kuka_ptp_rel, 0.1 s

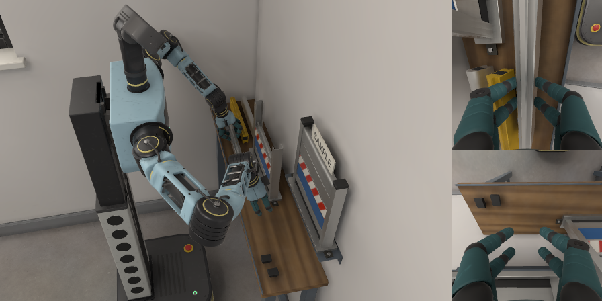R joints 99 70 -120 137 57 -67 -15, 395 -224 192, 33 1 -95, -1 100 0, 39, tips 19 -28 131, 19 27 131, -19 27 131, -19 -27 131. L joints 47 72 -90 115 38 -50 63, 400 303 41, 32 0 -95, -95 0 -32, 20, tips 19 18 130, 19 -18 130, -19 -18 130, -19 18 130. Torso joints 762. Base. Camera 125 -1087 1309, 12 71 -69, 98 -19 -1

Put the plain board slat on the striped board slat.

L: GRIP(4.7)
L: SET_index({index_x 0.0, index_y -0.7, index_z 1.9})
L: SET_middle({middle_x 0.0, middle_y 0.1, middle_z 1.5})
